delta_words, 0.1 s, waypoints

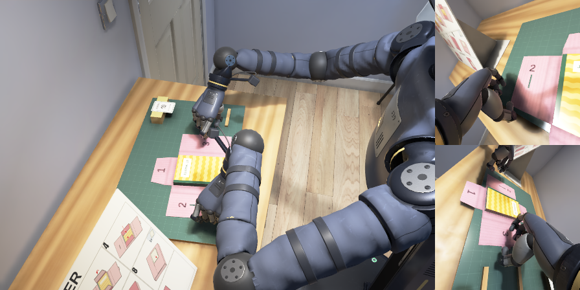R -28 836 826, -3 100 -6, -49 -6 -87, 26, tips 16 19 107, 16 75 107, 6 43 74, -10 40 66, -22 39 60. L -19 834 539, 6 100 5, 76 -8 64, 26, tips 16 -19 107, 16 -75 108, 6 -43 74, -10 -40 66, -21 -39 60. Base. Camera 872, -1 73 68, 100 1 0

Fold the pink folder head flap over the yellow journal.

R right 1 down 21 near 3 ccw 1 close 1t500500500i499500500m500500500r500500500l500500501 L right 1 down 21 away 2 tipaway 0 close 1t500499500i500500500m500500501r500499500l499500500 B500500500
